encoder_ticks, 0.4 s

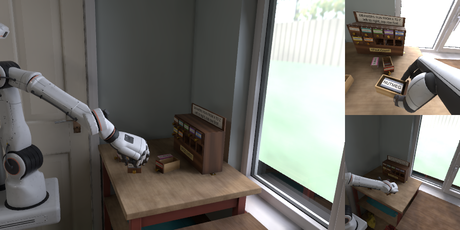R joints 38 -14 131 38 49 -53, 500 -124 95, 16 43 -89, 93 -36 0, 29, tips 21 32 176, 22 101 178, 9 63 90, -14 59 80, -31 59 73. Torso joints 375. Base. Camera 192 -1229 600, 39 89 -25, 92 -39 3
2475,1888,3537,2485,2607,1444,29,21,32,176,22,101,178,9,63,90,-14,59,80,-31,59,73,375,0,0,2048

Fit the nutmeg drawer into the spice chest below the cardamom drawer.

2345,1786,3604,2338,2415,1886,14,23,59,169,25,75,171,9,64,89,-14,60,79,-30,59,72,375,0,0,2048
